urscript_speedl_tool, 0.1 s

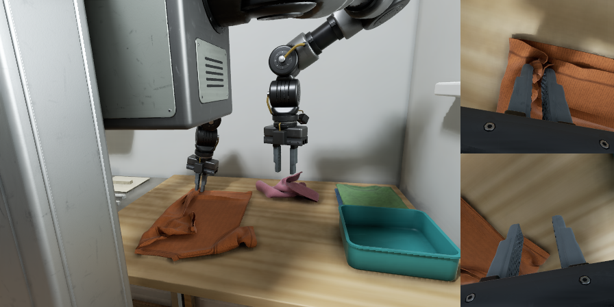R 146 225 718, 0 100 -1, 81 -1 -59, 34. L -135 363 961, -19 98 6, 94 20 -28, 12. Base. Camera 388, -1 24 97, 100 5 0

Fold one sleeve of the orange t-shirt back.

speedl(in_tool([0.000, 0.000, 0.000, 0.00, 0.00, 0.00]), a=5) # right
rq_move(176) # right
speedl(in_tool([-0.003, 0.007, 0.000, -0.13, 0.00, 0.00]), a=5) # left
rq_move(223) # left
set_base([0.000, 0.000, 0.00])
